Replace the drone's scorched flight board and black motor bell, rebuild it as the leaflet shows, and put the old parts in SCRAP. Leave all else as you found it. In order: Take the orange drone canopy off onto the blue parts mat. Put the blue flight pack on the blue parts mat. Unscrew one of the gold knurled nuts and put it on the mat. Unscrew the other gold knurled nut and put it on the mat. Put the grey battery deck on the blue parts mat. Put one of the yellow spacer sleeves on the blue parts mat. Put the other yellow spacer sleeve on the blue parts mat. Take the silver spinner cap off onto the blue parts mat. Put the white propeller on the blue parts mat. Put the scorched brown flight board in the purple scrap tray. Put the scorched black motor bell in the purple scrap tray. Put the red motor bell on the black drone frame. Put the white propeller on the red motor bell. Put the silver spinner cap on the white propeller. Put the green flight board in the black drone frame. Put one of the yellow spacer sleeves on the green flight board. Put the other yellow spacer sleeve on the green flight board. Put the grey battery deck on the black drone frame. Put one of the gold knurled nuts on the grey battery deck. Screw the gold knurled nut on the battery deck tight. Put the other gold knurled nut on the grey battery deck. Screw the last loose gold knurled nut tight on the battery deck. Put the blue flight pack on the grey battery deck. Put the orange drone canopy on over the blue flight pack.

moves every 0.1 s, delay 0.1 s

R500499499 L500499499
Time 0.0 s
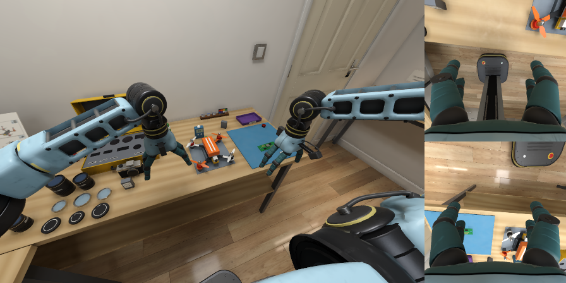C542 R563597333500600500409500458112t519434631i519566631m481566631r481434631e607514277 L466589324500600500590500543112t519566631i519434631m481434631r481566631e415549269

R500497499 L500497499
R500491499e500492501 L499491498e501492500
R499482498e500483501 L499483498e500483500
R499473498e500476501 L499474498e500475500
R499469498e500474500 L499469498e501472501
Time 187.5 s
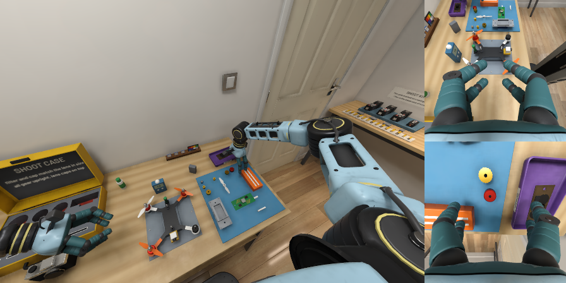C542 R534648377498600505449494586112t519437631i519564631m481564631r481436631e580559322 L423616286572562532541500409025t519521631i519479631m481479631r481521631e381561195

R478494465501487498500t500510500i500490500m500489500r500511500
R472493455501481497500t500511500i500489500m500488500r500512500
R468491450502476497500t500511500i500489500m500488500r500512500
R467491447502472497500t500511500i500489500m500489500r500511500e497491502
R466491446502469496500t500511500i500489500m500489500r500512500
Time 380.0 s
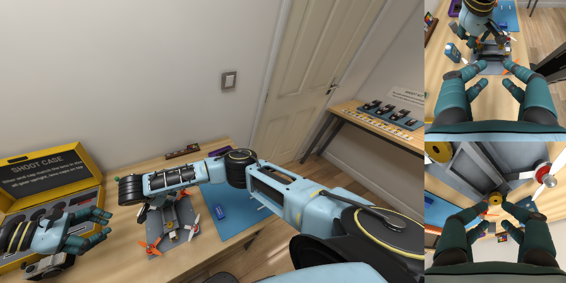C541 R456637322511591539404500527020t519482631i519518631m481518631r481482631e524580314 L423615287572562532541500409025t519521631i519479631m481479631r481521631e381561195

R495500500495442500500t500505500i500495500m500495500r500505500
R495500499494437499500t500505500i500495500m500495500r500505500
R495500497495436498500t500502500i500498500m500499500r500502500
R494500496495435498500t500508497i500488495m500487495r500513495
R495500495496435497500t500501500i500499500m500499500r500501500e517487509
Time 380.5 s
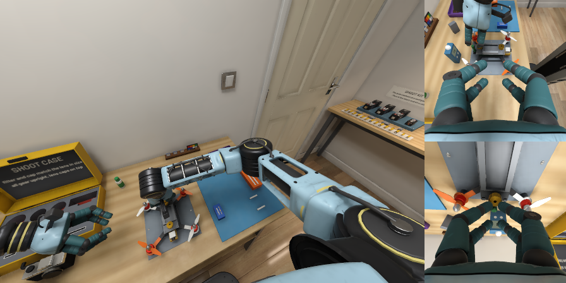C541 R452638321482594528417501444007t519489631i519512631m481512631r481488631e535576321 L423615287572562532541500409025t519521631i519479631m481479631r481521631e381561195

R496499495497435496500t500508497i500488495m500488495r500512495
R498499494498435495500t500497501i500503502m500504502r500497502
R499500493499435495500
R500500492500435495500m500504502
R501500491501436495500t500499501
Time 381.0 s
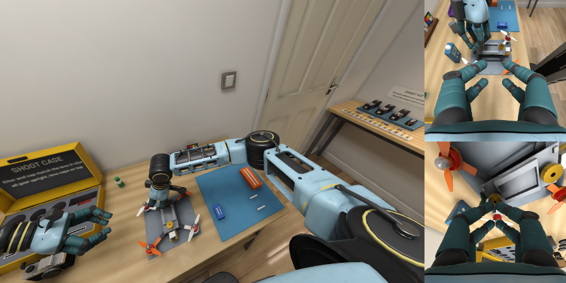C542 R450638318475597500501500400003t519490630i519509630m481509631r481491631e539571324 L423615287572562532541500409025t519521631i519479631m481479631r481521631e381561195

R503500491503435495500
R505500491504435495500r500499500
R507500493504435496500e482495495
R508501494504439497500e484493496
R506505496503457499500
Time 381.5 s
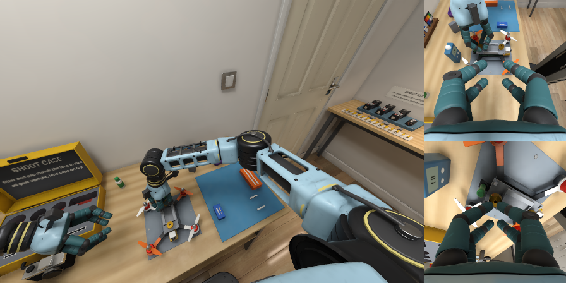C542 R452639315491599486584500446004t519490631i519510631m481510631r481490631e533570322 L423615287572562532541500409025t519521631i519479631m481479631r481521631e381561195

R504508498502482500500
R500507501501517500500
R496506503500545500500i500501501
R494506506499562500500
R494506508499569500500e504505500
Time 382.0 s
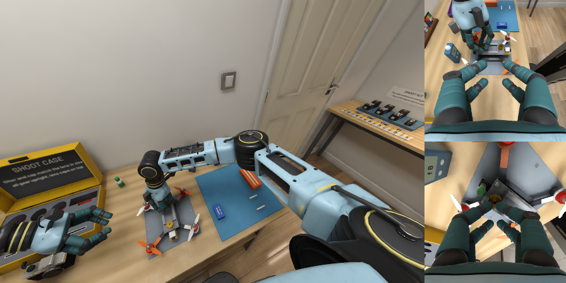C541 R451640315492599489581500442004t518488632i519509630m481510631r481489631e531570322 L423615287572562532541500409025t519521631i519479631m481479631r481521631e381562196

R496505509499571500500i500503502e504504500
R498505510499571501500t500502499i500503503e502504500
R501505510500571501500e502504500
R503505510500571501500i500504503e501505499
R505506509500571501500e499506498
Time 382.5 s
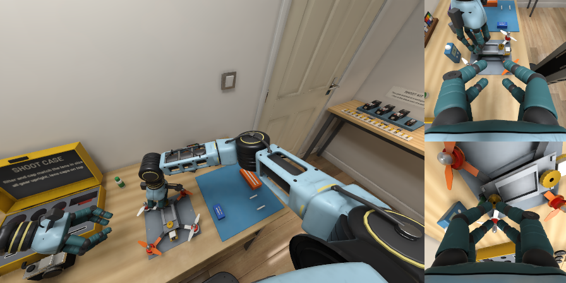C541 R450640319487599501490500401004t518488631i519508630m481510631r481489631e532570322 L423615287572562532541500409025t519521631i519479631m481479631r481521631e381562195

R506506508500571501500t501503499i500505504e497507497
R508506507500571501500i500506504e496508496
R509506506500571501500t501504499i500507504e494510495
R510506504500571500500i500508504e494511494
R511506502501572500500i500509504e494510494
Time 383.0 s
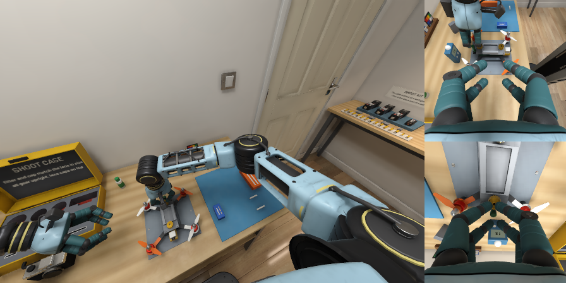C541 R452640323495599512408500460003t519488632i519507630m481510631r481489631e531573321 L423615287572562532541500409025t519521631i519479631m481479631r481521631e381562195

R511506500501572500500t500504498i500510504e494510494
R511506498501571500500
R510506496501571500500i500511505
R509506495501571499500t500504499
R508506493500571499500i500512505
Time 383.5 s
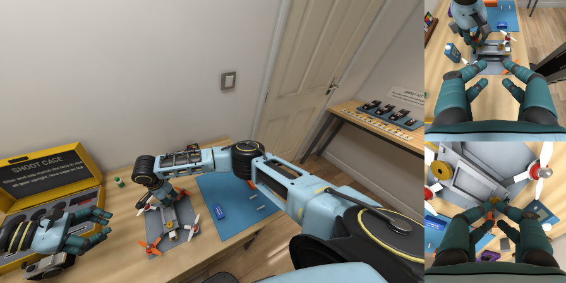C541 R456640322507599510421500561002t519489631i519508630m481510631r481489631e529576319 L423615287572562532541500409025t519521631i519479631m481479631r481521631e381562196

R507506492500571499500e495512493
R505506492500572498500i500512504
R503506491500572498500t500498500i500513504
R502506491499572498500t500497501
R500506491499571499500i500514505
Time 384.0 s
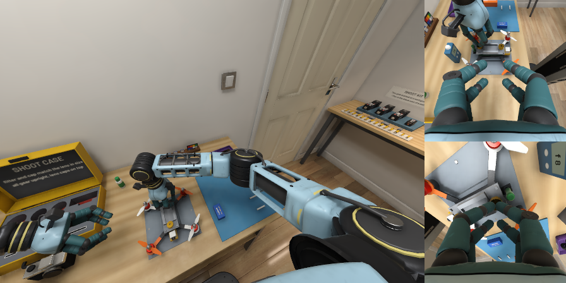C541 R458640318512599498515500599001t519492630i519509630m481510631r481489631e528582316 L423615287572562532541500409025t519521631i519479631m481479631r481521631e381562196

R498506492499571499500e502514493
R497506493499569498500e503513493
R497506494498561498500i500514505e503512494
R497506496498552499500
R496506497499545499500e501517489
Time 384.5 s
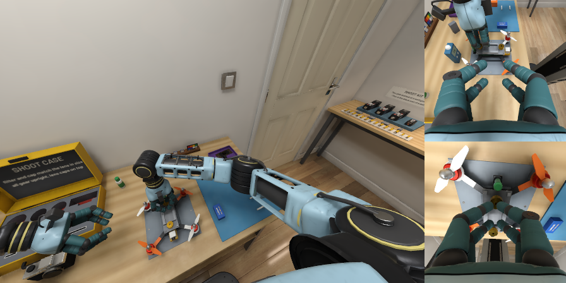C541 R456639315505599488591501541004t519490631i519510631m481510631r481489631e529587314 L423615287572562532541500409025t519521631i519479631m481479631r481521631e381562195

R497504498499535499500i500513504e499524481
R500500498499521500500e497521482
R502498499
R503498499499503500500
Ri500499500
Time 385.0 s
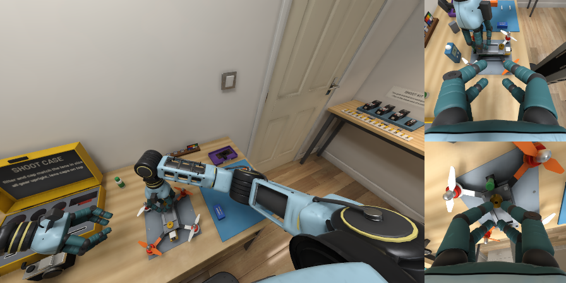C541 R455639314500599487600500505013t519490631i519519634m481510631r481489631e529594308 L423615287572562532541500409025t519521631i519479631m481479631r481521631e381562195

Ri500491497
R501499500i500490497
R501499500i500493497
hold
R502499500500497500500i500498499
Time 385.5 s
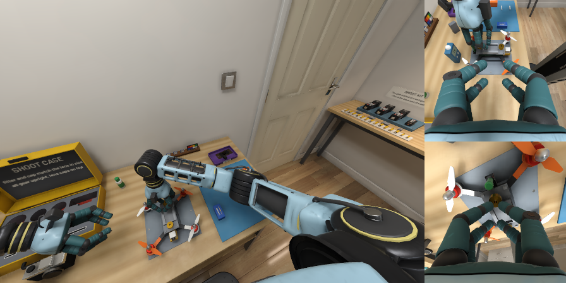C541 R455639314501599486600500505006t519490631i519512632m481510631r481489631e529595308 L423615287572562532541500409025t519521631i519479631m481479631r481521631e381562195

R505500500500476500500
R508500501500453500500
R509500503500436501500
R509499505500430501500
R508499507501429500500
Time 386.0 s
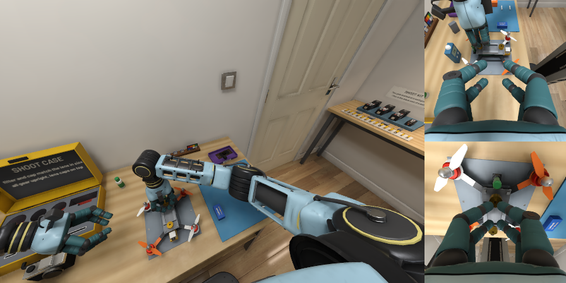C541 R457639315508599488582500557005t519490631i519511631m481510631r481489631e528592309 L423615287572562532541500409025t519521631i519479631m481479631r481521631e381562195

R507499508501428500500e497483511
R505500509500428500500e498483511
R503500510500429500500e500484510
R500499510500429500500e501485508
R498499509500429500500e502486508
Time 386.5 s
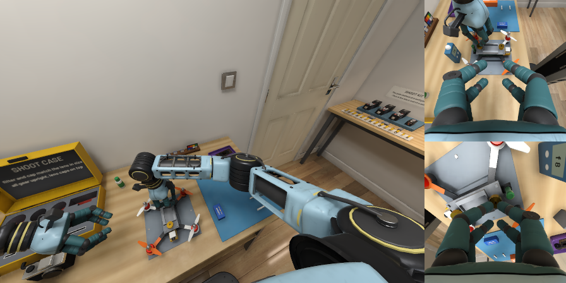C541 R459639319514599502488500599005t519490631i519511631m481510631r481489631e528585314 L423615287572562532541500409025t519521631i519479631m481479631r481521631e381561195

R496499507500428500500e503487508
R495500506500428500500e504488508
R493499505500429500500e505489507
R492499504500429500500e506489507
R492499501500429501500e506490507
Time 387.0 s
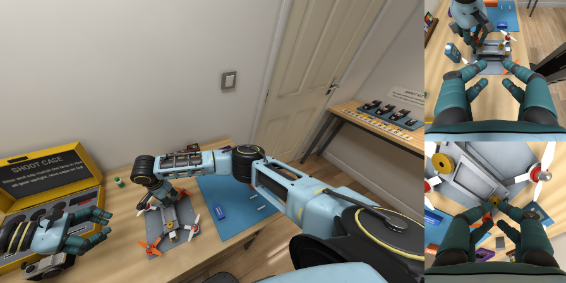C541 R456639322505599513406500535005t519490631i519511631m481510631r481489631e529579318 L423615287572562532541500409025t519521631i519479631m481479631r481521631e381561195

R492499499500428501500e508490507
R492499496500428501500
R493499495501428500500
R494500493501429500500
R495499492500429500500
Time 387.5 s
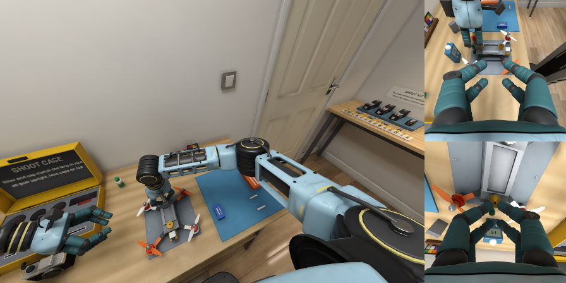C541 R451639321491599510426500433005t519490631i519511631m481510631r481489631e532575320 L423615287572562532541500409025t519521631i519479631m481479631r481521631e381561195

R497499491500429500500
R499499490500428501500e499494502
R502500490501428501500e499493502
R504500490501428501500
R506500491501428500500
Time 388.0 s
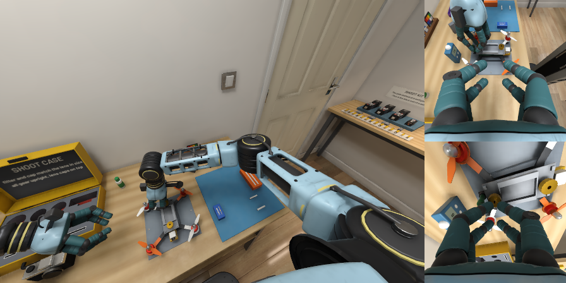C541 R450639317486599497525500403005t519490631i519511631m481510631r481489631e533573322 L423615287572562532541500409025t519521631i519479631m481479631r481521631e381561195

R507499491500428500500
R509499493500429500500
R509500495500432500500
R507504497500452500500
R504508498500479500500
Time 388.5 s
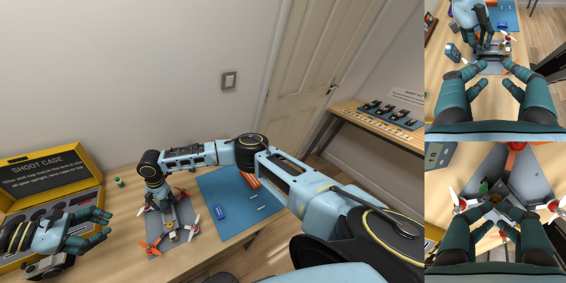C542 R453639314497599486597500475005t519490631i519511631m481510631r481489631e531572321 L423615287572562532541500409025t519521631i519479631m481479631r481521631e381561195

R499507501500517501500e501502500
R495507503500546501500e504503501
R493506505499564501500e506505501
R493506506499571500500e506507500
R494505507499573501500i500501502e506507500
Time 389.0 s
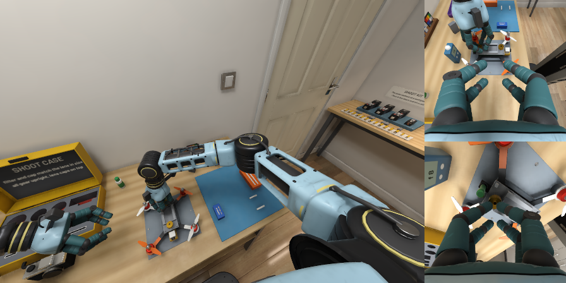C541 R451640316492599490578500437005t518488632i519510630m481510631r481489631e531572322 L423615287572562532541500409025t519521631i519479631m481479631r481521631e381562196

R496505508499573501500e505506500
R498505509499573501500t500502499i500502503
R500505510499573501500
R503506510500573501500t500503499i500503503
R505506510500573501500i500504503
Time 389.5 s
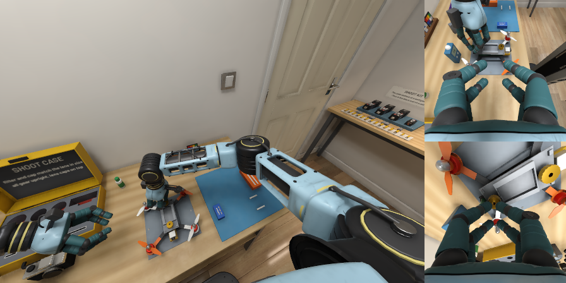C541 R450640320487599502480500402005t518487632i519508630m481510631r481489631e532574321 L423615287572562532541500409025t519521631i519479631m481479631r481521631e381562195

R507506508500573501500t500504498e498508496
R509506507500573501500i500505503e496508496
R510506505501573500500t501505498e495510494
R511506503501573500500i500506504e494511493
R512506500501573500500e493512492
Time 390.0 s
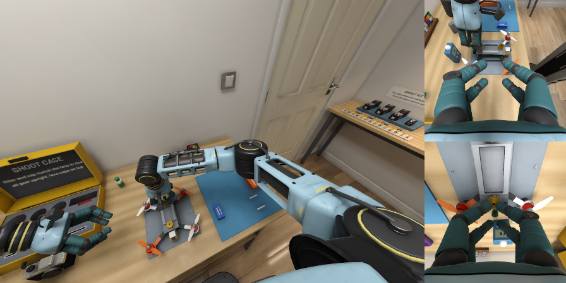C541 R453640323496599512404500472004t518488631i519508630m481510631r481489631e531576320 L423615287572562532541500409025t519521631i519479631m481479631r481521631e381562195

R512506498501573500500t501506498i500507504e493512492
R511506496501573499500e493513491
R510506495501573499500i500508504e493514490
R509506494500573499500t499499501e493515490
R508506493500573499500t499497502i500509504e495515490
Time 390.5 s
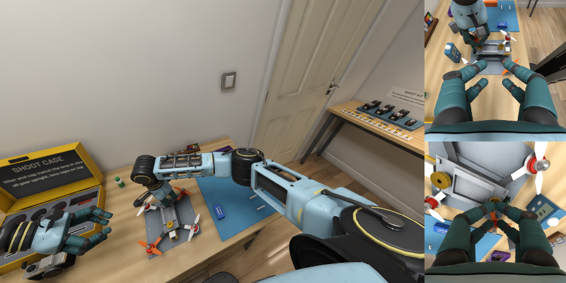C541 R457640322509599509431500572000t519493630i519508631m481510631r481489631e529581317 L423615287572562532541500409025t519521631i519479631m481479631r481521631e381562196

R506506491500573498500t499497501i500510504e495515489
R505506490500573498500i500511504e496515489
R503506490499573498500t500498500e497516489
R501507490499574498500i500511503e499516489
R499507491499574498500
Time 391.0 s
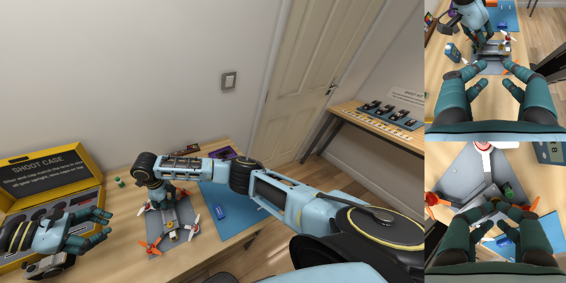C541 R458640317511599496532501595004t518490631i519509631m481510631r481489631e528587313 L423615287572562532541500409025t519521631i519479631m481479631r481521631e381562195

R497507492499573498500i500511503
R495506493498573498500
R494505494498569499500
R496501496498549499500e501510493
R499497498i500510504
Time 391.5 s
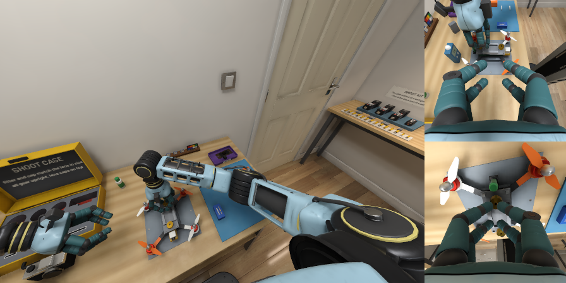C541 R455640314502599487598500518006t519489631i519511630m481510631r481489631e528594308 L423615287572562532541500409025t519521631i519479631m481479631r481521631e381562195

R501497499499509500500
R502497500i500503502
Ri500494498
Ri500492497
hold
